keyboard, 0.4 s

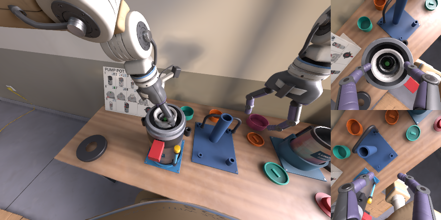R 291 266 214, 0 100 1, 49 1 -87, 54, tips 0 -36 146, 0 35 147. L -5 280 251, 26 96 14, 50 0 -87, 74, tips 0 50 146, 0 -41 146. Base. Camera 594, 0 73 68, 100 0 0

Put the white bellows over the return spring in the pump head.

L> f9 x15
